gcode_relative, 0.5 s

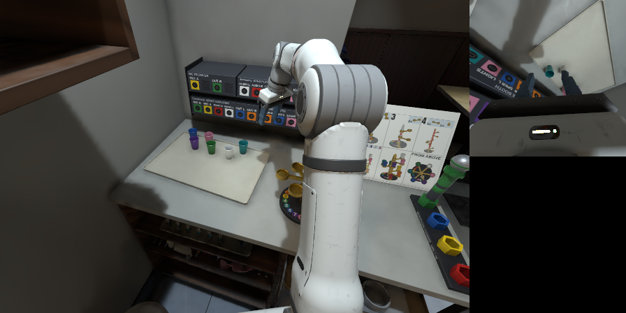R 671 -53 243, 17 10 -98, -52 86 0, 54. Base. Head -6 39. Camera 9 141 621, 77 -8 -63, -11 -99 0

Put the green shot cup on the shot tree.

G91 G1 X66.6 Y109.8 Z-46.5 A-0.4 B0.5 C-10.0 S54.5
